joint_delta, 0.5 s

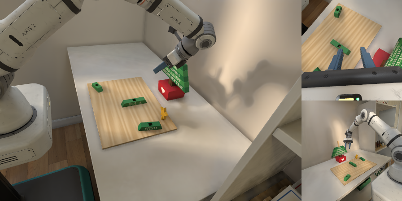R joints 9 45 73 28 93 38, 620 14 195, -38 53 -75, 81 59 0, 41. Torso joints 481. Base. Camera 276 -553 529, 39 69 -61, 90 -43 9

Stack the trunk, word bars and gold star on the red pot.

R425486622335435268500 B500500500
